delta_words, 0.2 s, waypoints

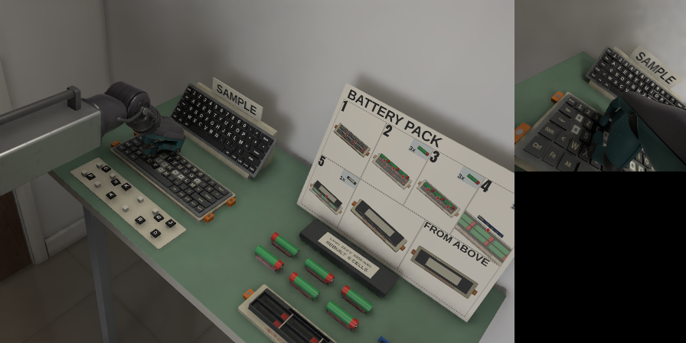R -132 809 925, -9 100 1, 69 5 72, 0, tips 18 33 104, 19 60 104, 7 33 76, -8 30 69, -17 31 61. Base. Camera 811, 8 67 74, 99 -12 0

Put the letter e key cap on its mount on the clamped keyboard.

R open 4t500499500i499504501m500502505r500500503l499500506 B500500500
